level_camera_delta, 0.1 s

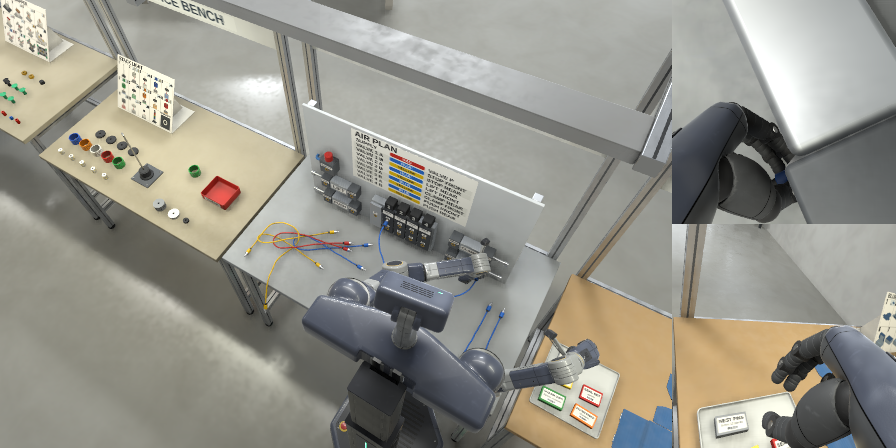R 692 1647 546, 11 94 31, 92 -21 33, 27, tips 15 26 125, 23 68 125, 6 68 125, -10 40 66, -21 39 60. L 459 1829 913, 56 83 -1, 73 -50 -47, 9, tips 15 -34 124, 24 -59 125, 6 -59 124, -10 -43 56, -22 -42 51. Base. Camera 2748, -5 84 54, 100 6 0

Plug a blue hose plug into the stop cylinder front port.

R501500500500500500499t500499500i500500500m500500500r500500500l500500500 L489501482500500500491t503487496i499505498m500509496r500500500l500500500 B500500500
